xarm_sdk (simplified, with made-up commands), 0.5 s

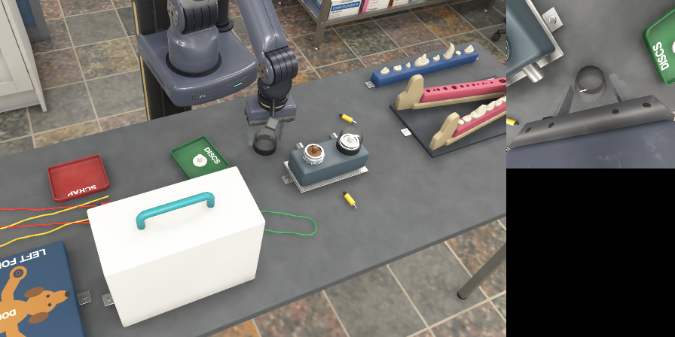R 460 -3 895, 0 -1 -100, -29 -96 1, 70. Camera 1081 -496 1756, -50 38 -78, 52 85 8
arm.set_servo_cartesian([460.3, -3.2, 895.1, 179.5, 0.1, -16.7])
arm.set_gripper_position(541)

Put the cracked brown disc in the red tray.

arm.set_servo_cartesian([526.3, 24.3, 984.2, 179.2, -16.7, -16.7])
